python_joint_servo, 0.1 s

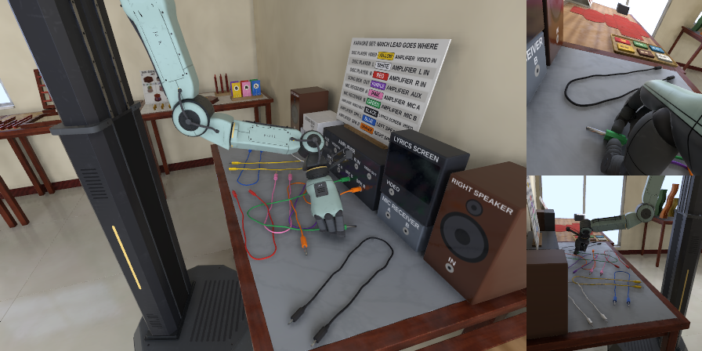R joints 0 3 75 -41 -72 114, 539 -134 796, 30 -4 -95, -13 -99 0, 0, tips 22 41 127, 25 67 129, 8 53 80, -14 49 71. Torso joints 803. Base. Camera 366 -714 1310, -5 87 -49, 100 3 -6
arm.servo_j([0.005, 0.060, 1.311, -0.717, -1.252, 1.986])
arm.gripper.move(0.000)
arm.move_thumb(0.022, 0.041, 0.127)
arm.move_index(0.025, 0.067, 0.129)
arm.move_middle(0.008, 0.053, 0.080)
arm.move_ring(-0.014, 0.049, 0.071)
torso.move(0.803)
base.move(0.000, 0.000, 0.000)

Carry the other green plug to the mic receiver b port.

arm.servo_j([0.004, 0.060, 1.314, -0.718, -1.259, 1.982])
arm.move_thumb(0.025, 0.058, 0.119)
arm.move_index(0.028, 0.051, 0.120)
arm.move_middle(0.008, 0.053, 0.077)
arm.move_ring(-0.014, 0.050, 0.069)
base.move(0.000, 0.000, 0.001)
